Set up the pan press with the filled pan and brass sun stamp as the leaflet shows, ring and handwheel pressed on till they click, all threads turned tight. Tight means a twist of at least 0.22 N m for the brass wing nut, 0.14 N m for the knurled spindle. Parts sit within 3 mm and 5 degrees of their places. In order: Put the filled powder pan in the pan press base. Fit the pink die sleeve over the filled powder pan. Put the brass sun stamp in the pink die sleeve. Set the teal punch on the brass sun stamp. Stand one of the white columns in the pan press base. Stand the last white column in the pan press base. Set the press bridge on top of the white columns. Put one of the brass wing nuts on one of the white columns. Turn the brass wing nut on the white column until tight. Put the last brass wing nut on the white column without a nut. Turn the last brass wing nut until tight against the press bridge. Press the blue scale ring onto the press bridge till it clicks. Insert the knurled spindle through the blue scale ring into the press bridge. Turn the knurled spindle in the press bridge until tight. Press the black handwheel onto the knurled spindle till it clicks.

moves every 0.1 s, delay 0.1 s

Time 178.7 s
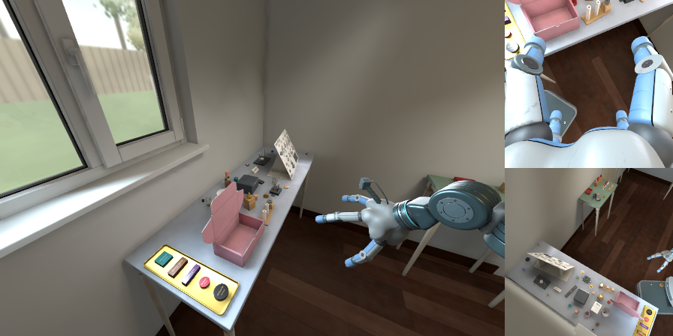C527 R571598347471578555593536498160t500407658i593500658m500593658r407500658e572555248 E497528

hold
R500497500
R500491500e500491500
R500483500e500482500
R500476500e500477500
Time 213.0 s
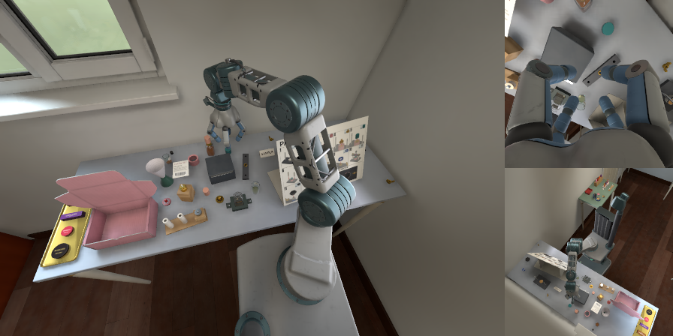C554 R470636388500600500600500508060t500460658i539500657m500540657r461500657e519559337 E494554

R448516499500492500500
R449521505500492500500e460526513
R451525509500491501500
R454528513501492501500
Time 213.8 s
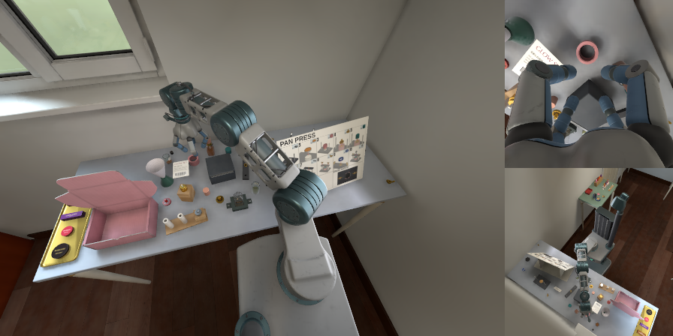C554 R431657395500600499595500531060t500460658i539500657m500540657r461500657e484584348 E494554

R482529507501497500500
R493522503
R501511502
R502503501
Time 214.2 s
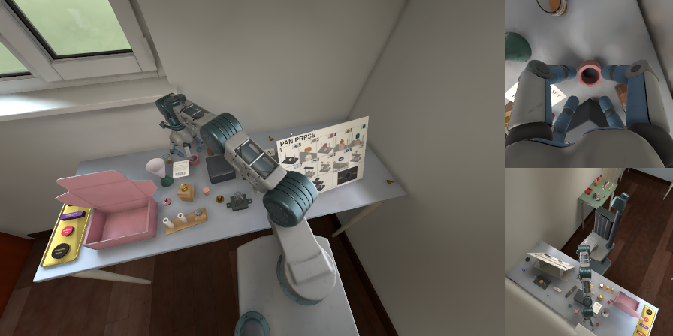C554 R426666397500600500594500534060t500460658i539500657m500540657r461500657e479591349 E494554

hold
hold
hold
R500508501
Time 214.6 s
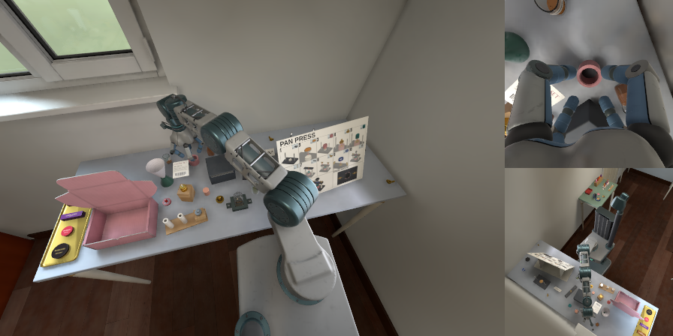C554 R426666397500600500594500534060t500460658i539500657m500540657r461500657e479591349 E494554

R500517501
R500524500
R500525500
R500521500e501512501
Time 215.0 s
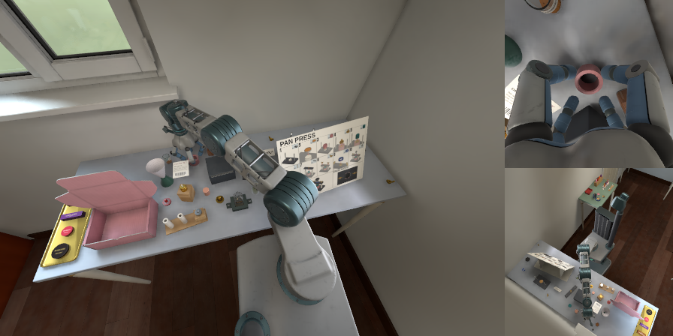C554 R426675397500600500594500534060t500460658i539500657m500540657r461500657e478594350 E494554

R500515500
R501507500
hold
hold
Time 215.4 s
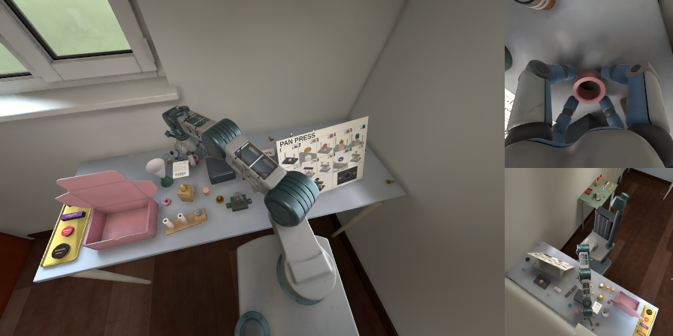C554 R426679397500600500594500534060t500460658i539500657m500540657r461500657e478597350 E494554

Rt500505500i496500500m500496500r505500500
R500500500
Rt500505500i496500500m500496500r505500500
Rt500506500i496500500m500496500r505500500
Rt500505500i496500500m500496500r505500500
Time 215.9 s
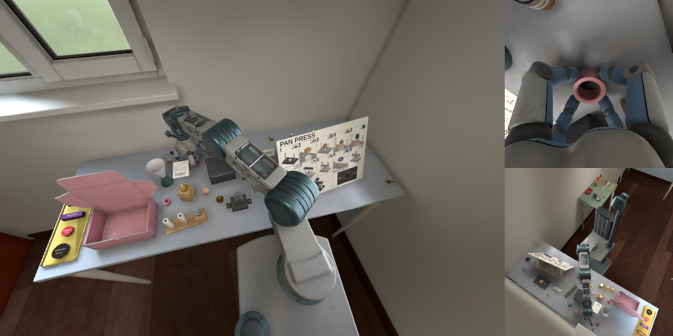C554 R426679397500600500594500534051t500466658i535500657m500536657r466500657e478597350 E494554

Rt500501500i500500501m500499500r501500500
Rt500504498i494500498m500494498r506500498
Rt500508496i488500495m500488495r512500495
Rt500511496i484500494m500484494r516500494
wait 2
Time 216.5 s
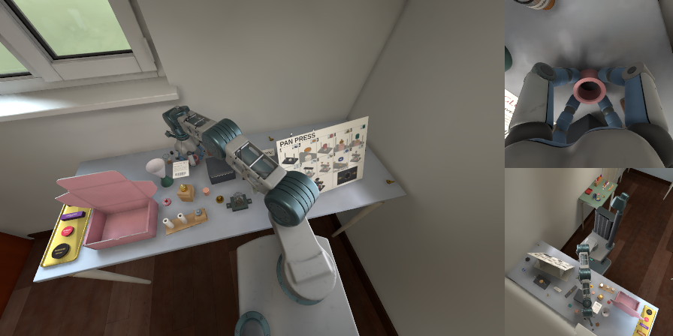C554 R426679397500600500594500534046t500468657i533500657m500534657r468500657e478597350 E494554

R501491500
R502480499
R509467497500502501500
R517458495500504500500
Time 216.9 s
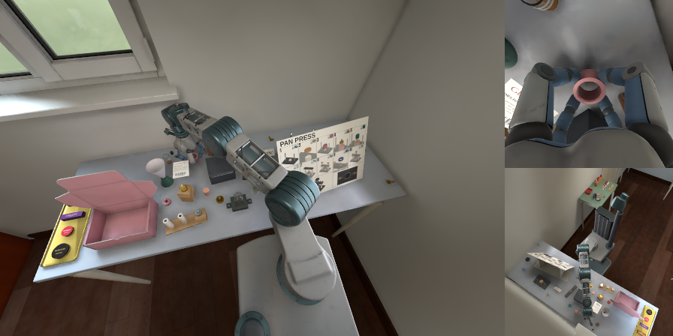C554 R429670397500600500595500532046t500468657i533500657m500534657r468500657e481592350 E494554

R524453493500506500500
R527453491500507500500e529466492
R529454490499507500500
R531453491499507500500
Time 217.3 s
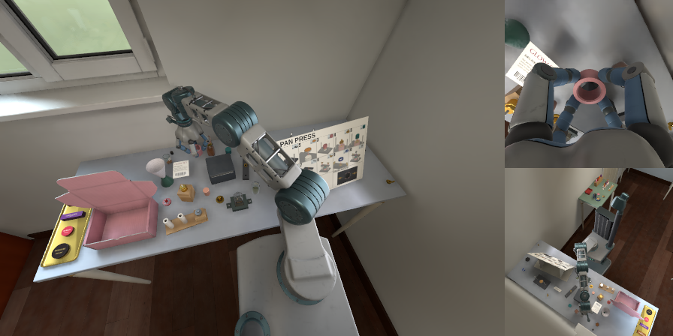C554 R438653394499600501597501524046t500468657i533500657m500534657r468500657e492577346 E494554

R530453491499507499500
R530453490499507499500
R530454490499508499500
R531454491500508500500
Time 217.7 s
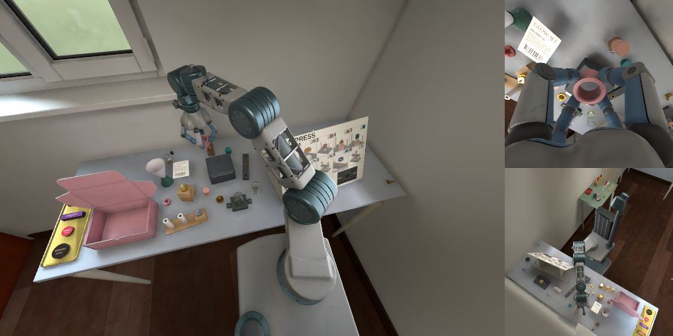C554 R451633389500600500599500513046t500468657i533500657m500534657r468500657e504565340 E494554

R534456493500508500500
R538461495499508499500
R544472502499509499500e531489494
R549484508499510499500
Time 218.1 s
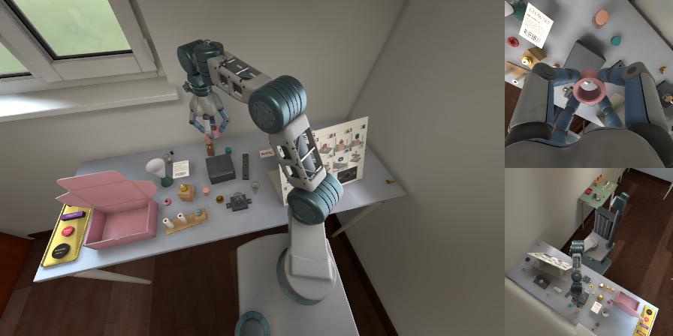C554 R467618387500600501600500501046t500468657i533500657m500534657r468500657e517557336 E494554

R552497514499509500500
R551507517500508500500
R550514520500508500500
R549516520500508499500
